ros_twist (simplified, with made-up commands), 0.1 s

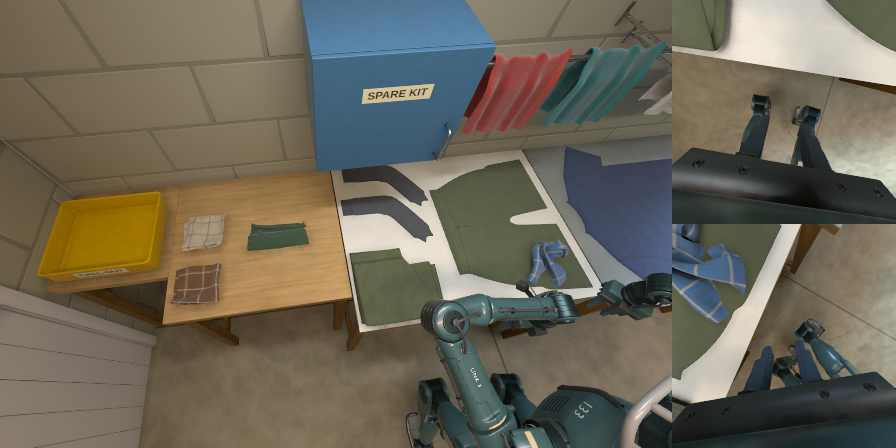R 365 -241 154, 1 0 -100, -71 -70 -1, 30. L 332 43 149, 0 1 -100, -1 -100 -1, 40. Base. Camera 193 610 1080, 49 -5 -87, -7 -100 2

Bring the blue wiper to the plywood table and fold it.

right_twist: {linear: {x: 0.000, y: 0.000, z: 0.000}, angular: {x: 0.00, y: 0.00, z: 0.00}}
right_gripper: {position: 0.030}
left_twist: {linear: {x: 0.000, y: 0.000, z: 0.000}, angular: {x: 0.00, y: 0.00, z: 0.00}}
left_gripper: {position: 0.040}
cmd_vel: {linear: {x: 0.000, y: -0.131}, angular: {z: 0.00}}
